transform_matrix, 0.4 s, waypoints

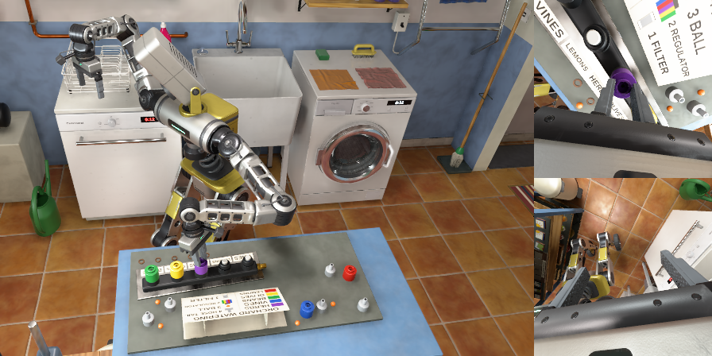R 249 -318 418, 0 0 -100, 0 -100 0, 110. L 346 368 122, -3 17 -98, 98 22 1, 25. Base. Camera 991 1097 1316, -60 -46 -65, -66 75 8
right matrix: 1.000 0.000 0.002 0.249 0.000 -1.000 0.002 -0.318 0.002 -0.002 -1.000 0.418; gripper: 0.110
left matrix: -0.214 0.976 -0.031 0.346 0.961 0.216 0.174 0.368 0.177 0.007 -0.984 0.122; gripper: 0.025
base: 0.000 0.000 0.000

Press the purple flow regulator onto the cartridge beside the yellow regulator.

right matrix: 1.000 0.000 0.000 0.251 0.000 -1.000 0.000 -0.316 0.000 0.000 -1.000 0.418
left matrix: -0.212 0.977 -0.037 0.347 0.962 0.215 0.168 0.369 0.172 0.000 -0.985 0.101; gripper: 0.001
